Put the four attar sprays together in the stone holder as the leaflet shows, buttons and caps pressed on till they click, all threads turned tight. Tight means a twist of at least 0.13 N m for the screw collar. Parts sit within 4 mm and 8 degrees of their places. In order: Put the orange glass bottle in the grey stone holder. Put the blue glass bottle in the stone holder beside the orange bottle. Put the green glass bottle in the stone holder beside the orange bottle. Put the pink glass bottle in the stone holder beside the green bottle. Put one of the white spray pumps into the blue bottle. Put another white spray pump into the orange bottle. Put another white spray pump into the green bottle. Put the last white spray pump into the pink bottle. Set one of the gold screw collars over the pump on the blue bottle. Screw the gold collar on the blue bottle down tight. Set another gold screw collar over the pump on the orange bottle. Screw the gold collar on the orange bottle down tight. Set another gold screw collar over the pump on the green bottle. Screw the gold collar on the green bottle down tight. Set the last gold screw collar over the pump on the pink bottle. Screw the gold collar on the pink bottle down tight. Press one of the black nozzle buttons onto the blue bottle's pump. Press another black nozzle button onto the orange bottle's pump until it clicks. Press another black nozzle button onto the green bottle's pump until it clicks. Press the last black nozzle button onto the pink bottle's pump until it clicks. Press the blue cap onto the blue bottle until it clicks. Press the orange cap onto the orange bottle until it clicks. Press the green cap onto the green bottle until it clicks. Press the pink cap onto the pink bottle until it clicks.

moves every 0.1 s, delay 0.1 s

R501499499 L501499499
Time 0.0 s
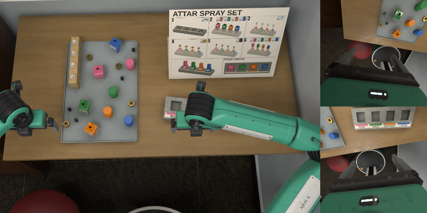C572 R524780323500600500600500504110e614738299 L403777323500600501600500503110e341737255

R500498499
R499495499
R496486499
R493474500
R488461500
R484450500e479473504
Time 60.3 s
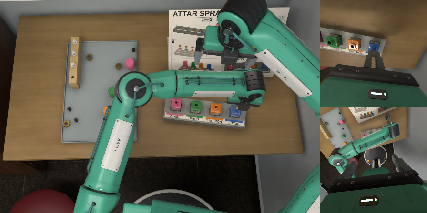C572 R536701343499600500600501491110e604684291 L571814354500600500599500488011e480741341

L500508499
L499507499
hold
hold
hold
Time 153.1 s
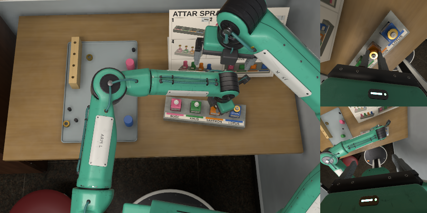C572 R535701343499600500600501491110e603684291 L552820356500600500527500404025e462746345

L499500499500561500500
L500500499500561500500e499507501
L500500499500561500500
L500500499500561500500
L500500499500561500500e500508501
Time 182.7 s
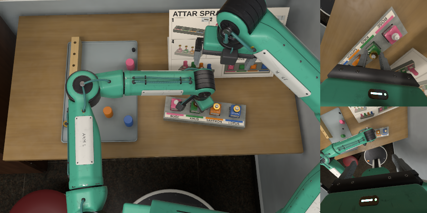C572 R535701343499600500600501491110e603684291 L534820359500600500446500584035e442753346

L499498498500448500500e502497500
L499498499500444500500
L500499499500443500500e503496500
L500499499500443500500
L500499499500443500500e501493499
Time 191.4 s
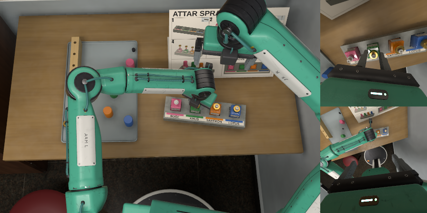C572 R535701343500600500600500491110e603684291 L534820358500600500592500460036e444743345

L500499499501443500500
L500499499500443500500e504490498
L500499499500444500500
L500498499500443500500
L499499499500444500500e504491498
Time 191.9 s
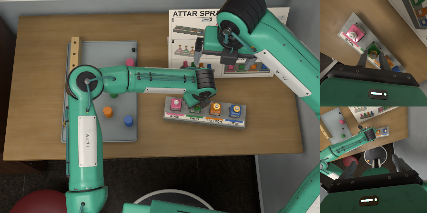C572 R535701343499600500600501491110e604684291 L534820358500600500581500558036e446738344

L499499499501452500500
L500499499501463500500
L500499499500479500500
L500499499500493500479
hold
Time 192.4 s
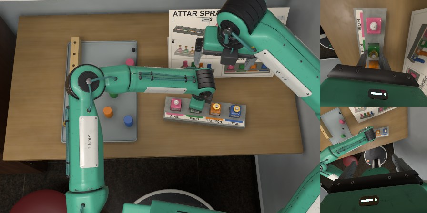C572 R535701343499600500600501491110e604684291 L534820358500600500528500596032e448734343

hold
L500500499500500500500
L500500499500502500500
L500500499500514500500
L500500499500528500500e497505501
L500500499500542500500
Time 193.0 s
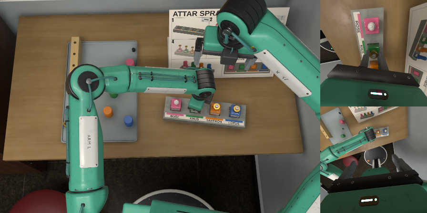C572 R535701343499600500600501491110e604684291 L534820358500600500547500588025e447735343

L500500499499552500500
L500500499499557500500e496513503
L499500499499557499500
L500500499500557499500e496510502
L500500499500557500500
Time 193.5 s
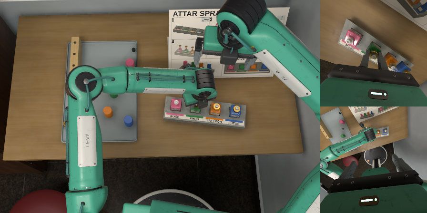C572 R535701343499600500600501491110e603684291 L534820358500600500598500519025e446739344

L500500499500557500500
L500500499499557500500e498510502
L500500499500557500500
L500500499500557500500
L500500499500557500500e500510502
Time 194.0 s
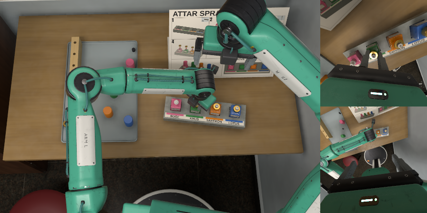C572 R535701343499600500600501491110e603684291 L534820358500600500558500419025e444745345

L500500499499557500500
L500500499499557500500e499507501
L500500499500557500500
L500500499500557500500e499508501
L500500499499557500500
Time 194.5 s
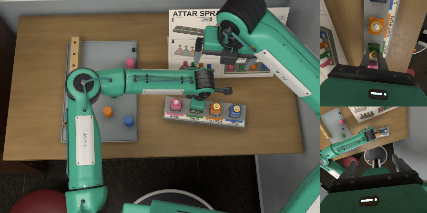C572 R535701343499600500600501491110e604684291 L534820358500600501469501405025e443748346

L500500499499557500500e501507501
L500500499500557500500
L500501499500557500500e499504500
L500501499499557500500
L500501499499557500500
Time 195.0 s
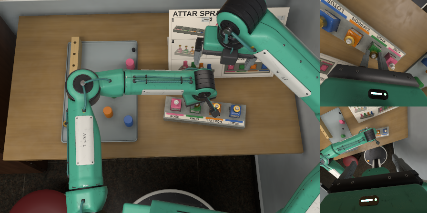C572 R535701343499600500600501491110e603684291 L534820359500600500402500479025e443750346

L499501499500557500500e500506501
L499501499500557500500
L499501499500556500500e501505501
L500501499500548500500
L500501499500537500500
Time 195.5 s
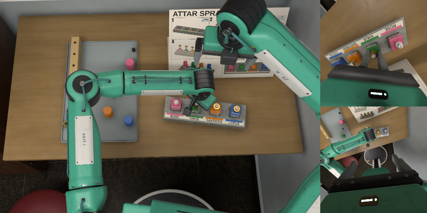C572 R535701343500600500600501491110e604684291 L534820358500600500431500572025e442753346

L500500499500521500500
L500500499500508500510
hold
hold
hold
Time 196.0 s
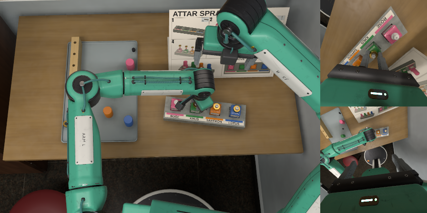C572 R535701343499600500600501491110e604684291 L534820358500600500453500588025e442754346

hold
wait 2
L500499499
hold
hold
L499499499500485500500e502498500
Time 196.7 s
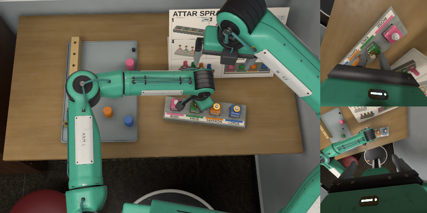C572 R535701343499600500600501491110e604684291 L534821358500600500452500588035e442754347

L500498499500469500500
L500498499501454500500e500495499
L500498499501445500500
L499499499500440500500e502497500
L500498500500439500500
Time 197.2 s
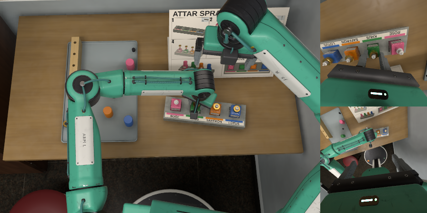C572 R535701343499600500600501491110e603685291 L534820358500600501406500535035e442753346

L500499499500439500500e502496500
L500500499500439500500
L500499499501438500500e500493499
L499499499500438500500
L499499499500439500500
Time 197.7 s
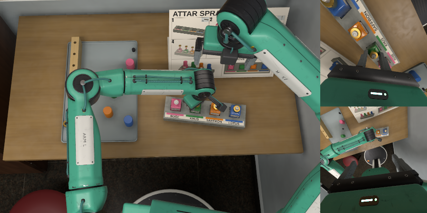C572 R535701343499600500600501491110e603684291 L534820358500600501436501423035e443749346

L500499499500439500500e503496500
L500499499500439500500
L500499499500439500500e502492499
L499500499500439500500
L500499499501439500500e503493499
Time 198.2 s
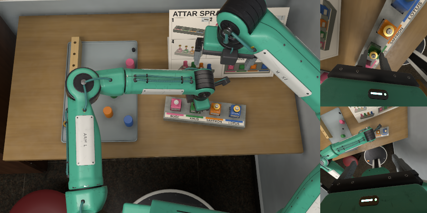C572 R535701343499600500600501491110e604684291 L534820358500600500531500405035e443747346

L500499499500439500500
L500499499500441500500e502494499
L500499499500449499500
L500499499500460500500e502494499
L499499499500477500500
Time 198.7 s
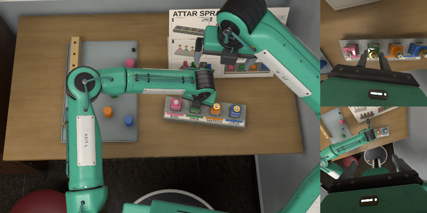C572 R535701343499600500600501491110e603684291 L534820358501600500597500476035e444743345

L500499499500492500479
hold
hold
hold
L500499499500503500500
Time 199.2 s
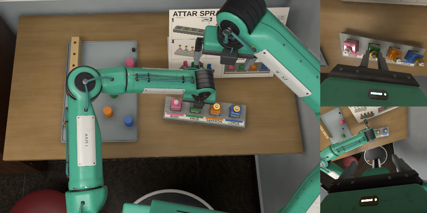C572 R535701343500600500600500491110e604684291 L534820358500600500599500489025e445742345

L500499499500515500500
L500499499500530500500
L500499499500545500500e499506501
L500500499500555500500
L500500499500560500500
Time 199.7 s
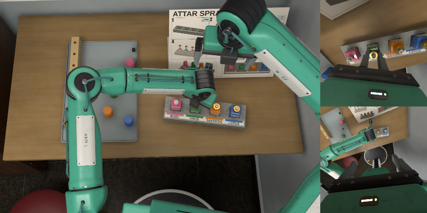C572 R535701343499600500600501491110e604684291 L534820358500600500582500442025e444743345

L500500499500561500500e497508501
L500500499500561500500
L500500499500561500500
L500500499500561500500e498507501
L500500499500561500500
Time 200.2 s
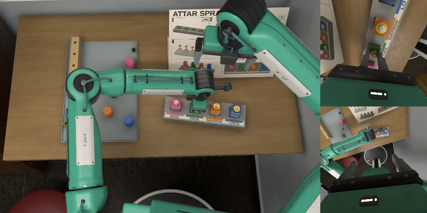C572 R535701343499600500600501491110e603684291 L534820358500600500484500401025e443748346

L500500499500561500500
L500500499500561500500e500508501
L500500499500561500500
L500500499500561500500e498503500
L500500499500561500500
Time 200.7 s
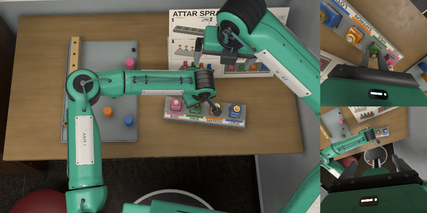C572 R535701343499600500600501491110e603684291 L534820358500600500402500481025e443751346

L500500499500562500500
L500500499500562500500e500507501
L500500500500560500500
L500500499500552500500e499502500
L499500499500541500500
